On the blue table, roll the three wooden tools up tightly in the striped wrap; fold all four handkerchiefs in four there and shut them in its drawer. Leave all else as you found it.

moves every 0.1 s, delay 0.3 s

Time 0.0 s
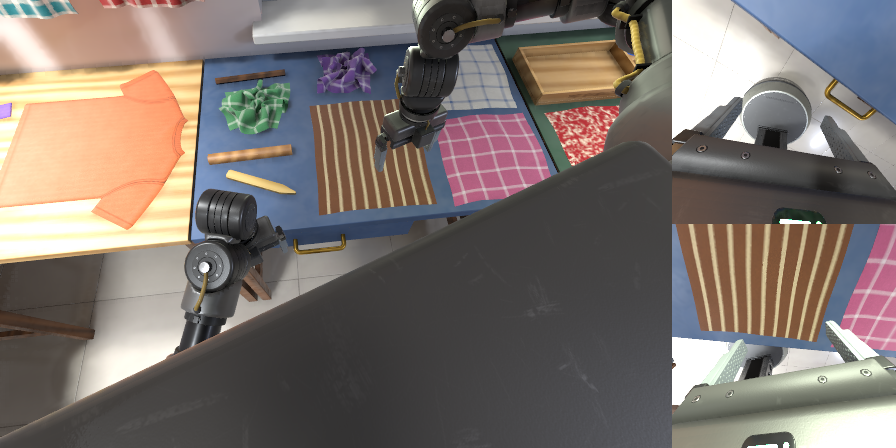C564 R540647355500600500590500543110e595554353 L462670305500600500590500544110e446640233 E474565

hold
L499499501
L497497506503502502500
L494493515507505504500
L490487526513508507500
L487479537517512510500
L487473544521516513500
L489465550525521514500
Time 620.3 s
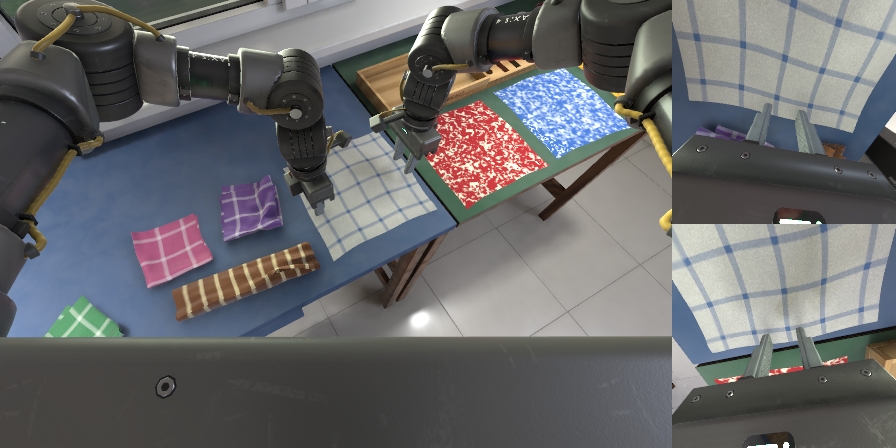C561 R542654367496600498453500588034e580551330 L492654340503600502547500412034e435561330 E500562

R500506500 L500506500
R500504500 L500505499
R500503500 L500503499
L500502500
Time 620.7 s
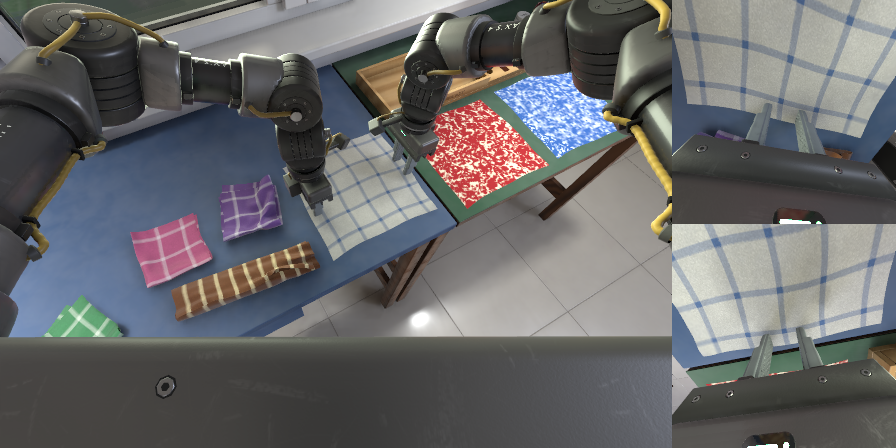C561 R542657368497600498453500588034e579553330 L491657341503600502547500412034e435563330 E500562

hold
hold
hold
R500501500500500500496 L500501500500500500496
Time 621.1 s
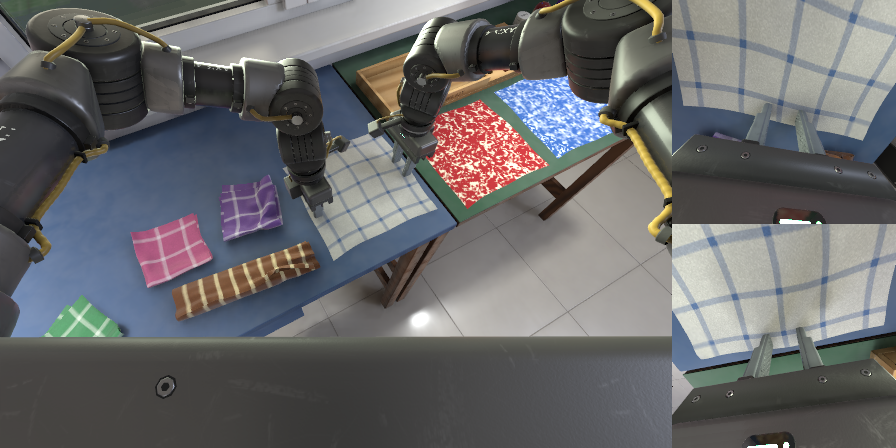C561 R542658368497600499453500588034e578554331 L492658341503600502547500412034e435564330 E500562

hold
hold
hold
hold
hold
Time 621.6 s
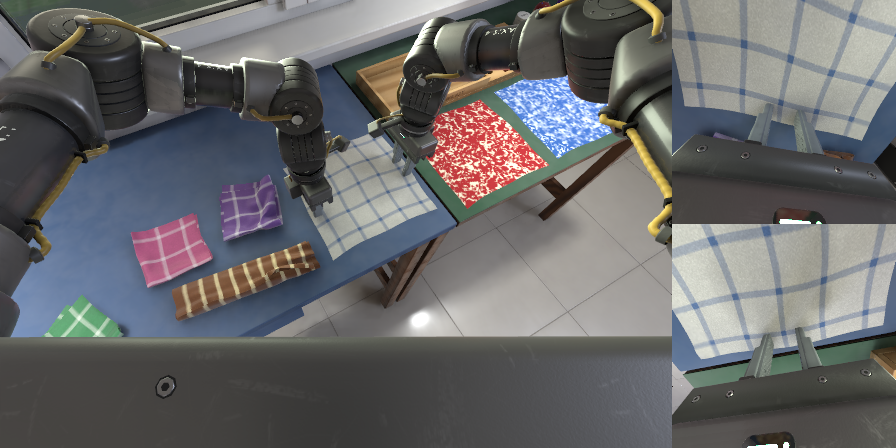C561 R542658368497600499453500588030e578554331 L492658341503600502547500412030e435564330 E500562

R500502500500500500496 L500502500500500500496
hold
hold
hold
R500502500500500501496 L500502500500500500496
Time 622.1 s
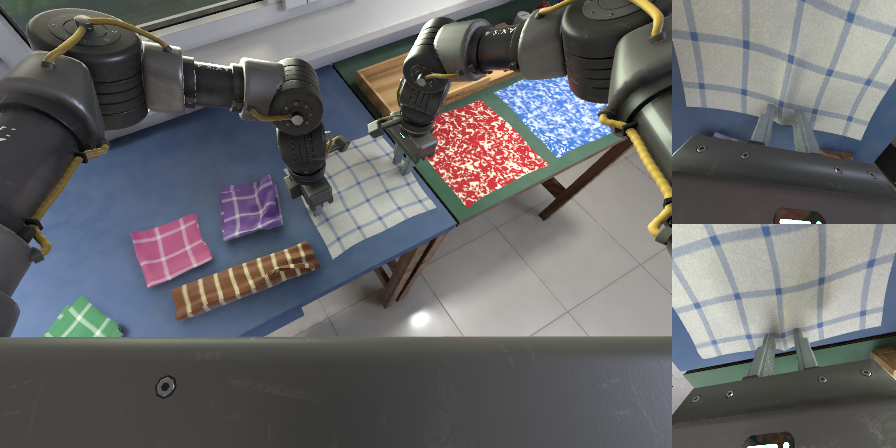C561 R542658368497600499453500588026e578554331 L492658341503600502547500412026e435564330 E500562

hold
hold
hold
R500502500499500500496 L499502501500500500496
hold
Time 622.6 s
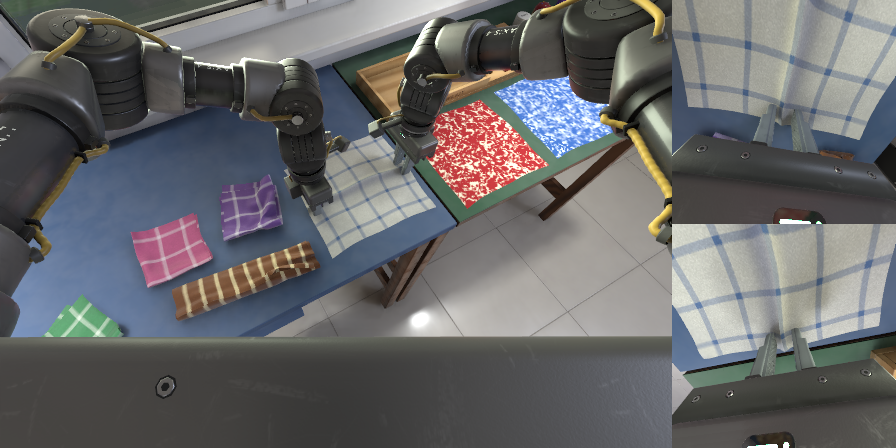C561 R542658368497600499453499588022e579554331 L492658341503600502547500411023e436564330 E500562

R500502500500500500500
L500502500
R500502500500500500496 L500502500500499500497
hold
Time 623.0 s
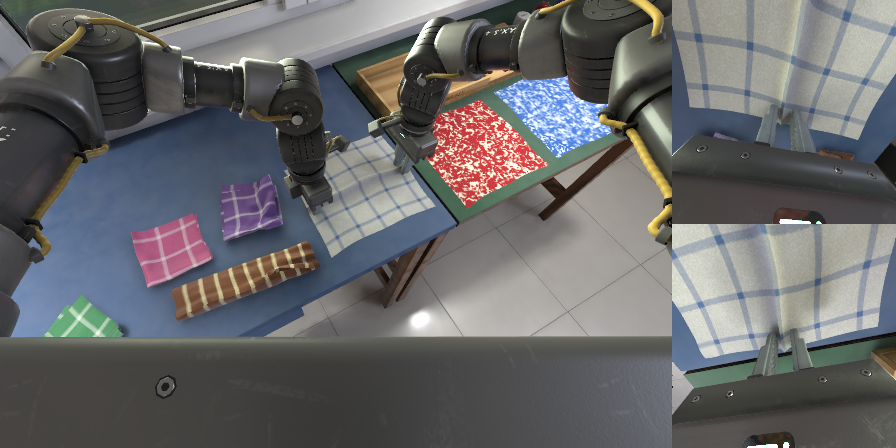C561 R542658368497600498453500588019e578554331 L492658341503600502546500411019e435564330 E500562

L499502500500500500500
hold
R500502501500500500497 L500502501500500500496
hold
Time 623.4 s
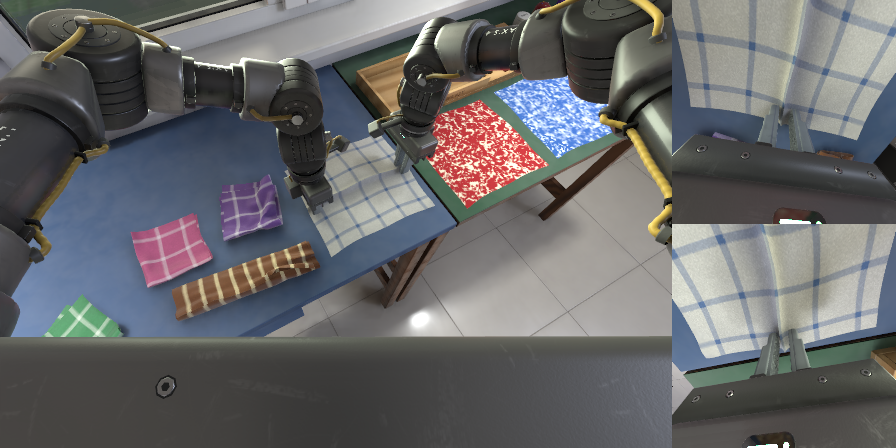C561 R542658368497600498453500588015e578554331 L492658341503600502547500412016e435564330 E500562

hold
hold
R500502500500500500497 L500502500500500500497
hold
R500502500500500500497 L499502500500500500497
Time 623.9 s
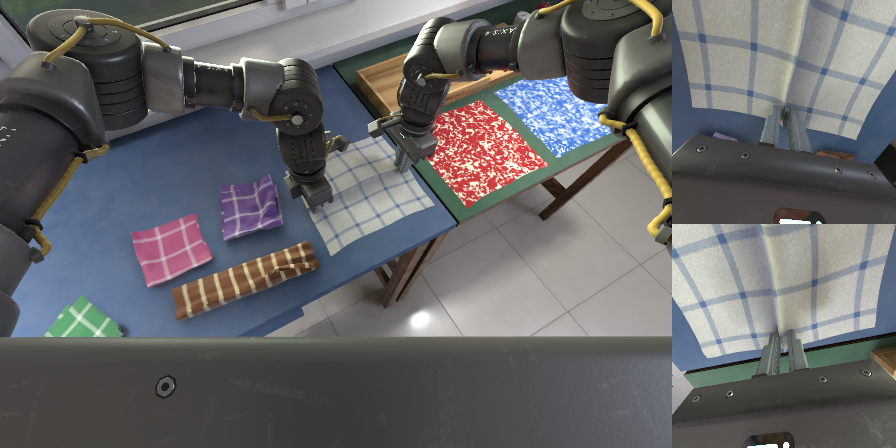C561 R542658369497600498453500588012e578554331 L492658341503600502547500412012e435564330 E500562

hold
R500502501500500500497
hold
L500502500500500500497
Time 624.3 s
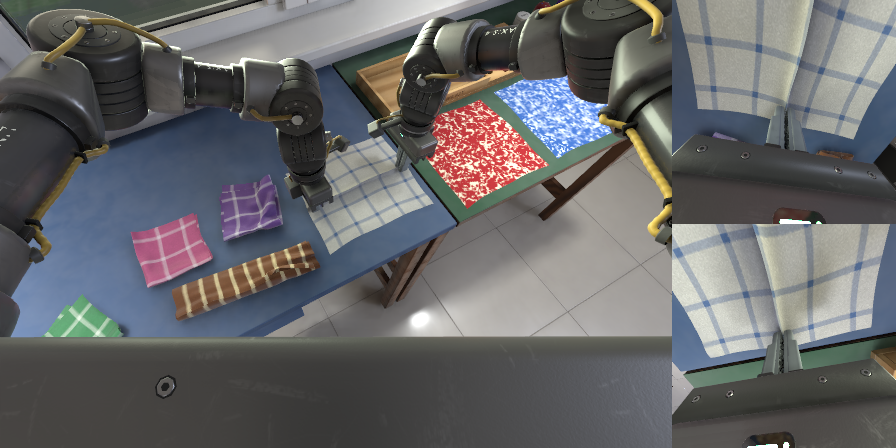C561 R542658368497600499453500588002e578554331 L492658341503600502547500412002e435564330 E500562

R500502500500500501506
hold
L499502500500500500506
hold
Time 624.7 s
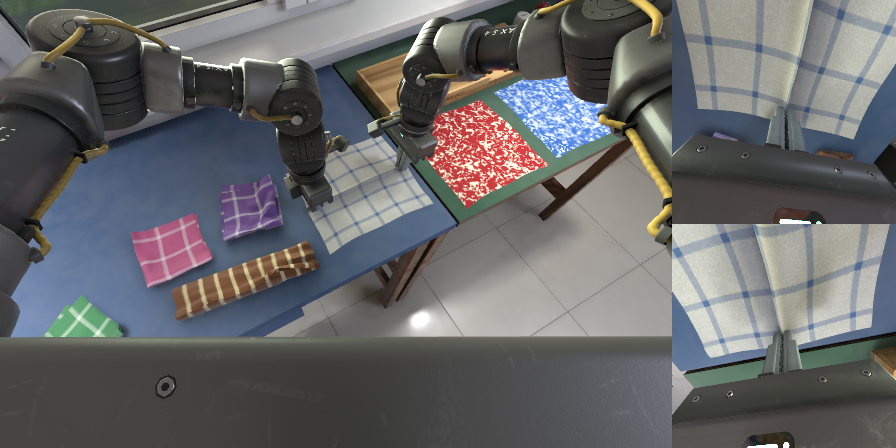C561 R542658368497600499453500588002e578554331 L492658341503600502547500412002e435564330 E500562

hold
hold
hold
R500498500 L500498500
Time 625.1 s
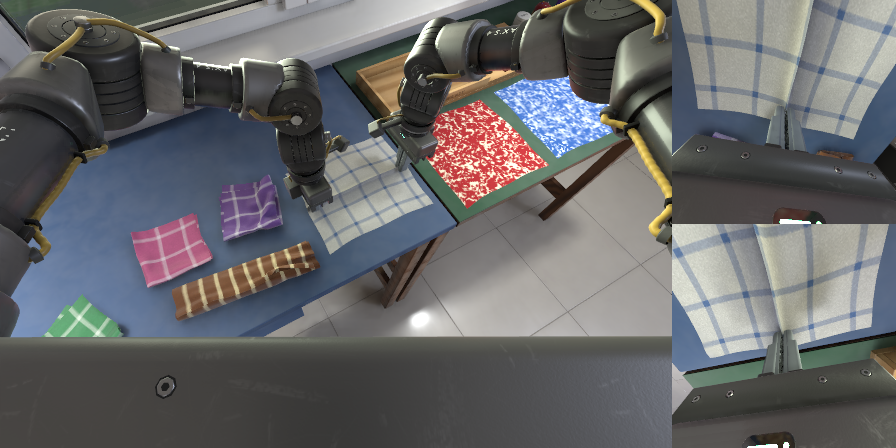C561 R542658368496600499453499588002e579554331 L492658341503600502547500412002e435564330 E500562

R500493500 L500493500
R500488501 L500488501
R500486500 L499486500
R500485500 L500485499e501486502
R501484500 L500484499e501485502
R501482500 L500482500
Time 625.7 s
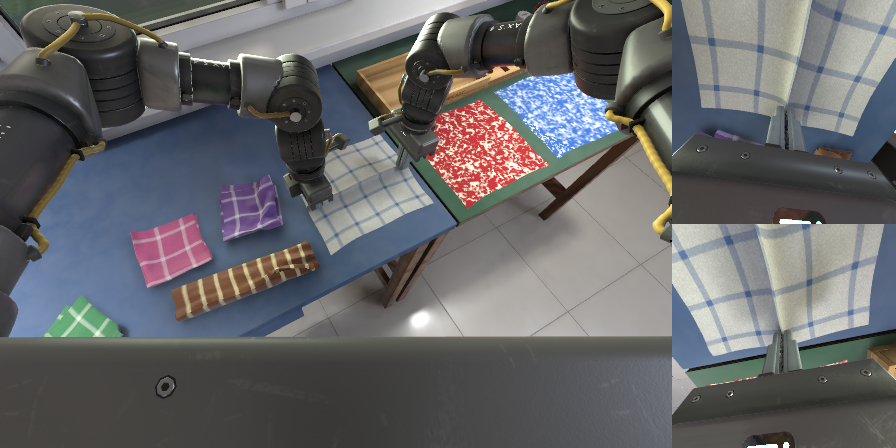C561 R542656368496600499453499588002e580553330 L492656341503600502547500412002e435562330 E500562

R501482499 L500482499e501483502
R500480498 L500480498e502477502
R501479497 L501479497e502476501
R502477497 L501478497
